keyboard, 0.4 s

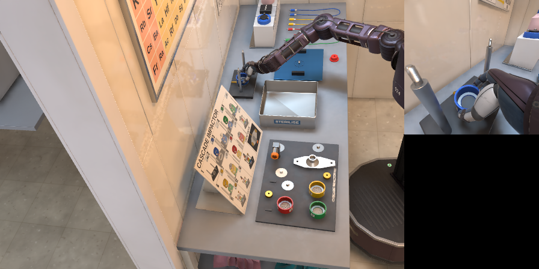R -14 1341 1580, -64 76 -9, -13 0 99, 36, tips 12 7 104, 13 72 106, 5 38 52, -9 36 47, -18 35 43. Base. Camera 2142, -11 73 67, 99 15 0

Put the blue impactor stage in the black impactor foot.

> d15 r23 w2 z15 thumb 1 -17 0 index 1 15 0 middle 0 -1 4 ring 0 0 2 little 0 -1 2
